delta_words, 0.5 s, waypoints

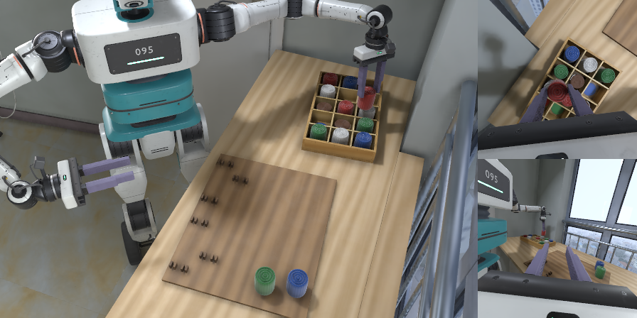R -291 894 800, 94 0 34, 34 0 -94, 44. L 438 986 1235, 5 99 -13, -91 -1 -41, 53. Base. Camera 1935, 0 73 68, 100 0 0

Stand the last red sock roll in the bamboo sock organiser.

R right 0 L right 40 down 19 away 91 tipaway 0 close 3 B500500500
